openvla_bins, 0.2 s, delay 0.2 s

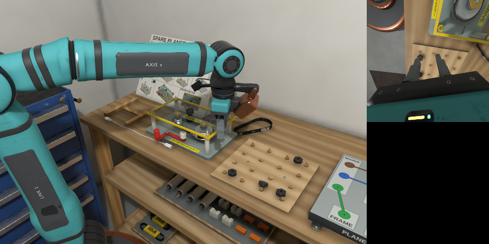R 117 27 873, 4 85 52, 30 -51 81, 39. Camera 612, -5 -86 -51

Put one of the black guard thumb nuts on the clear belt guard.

132 153 138 128 134 132 90
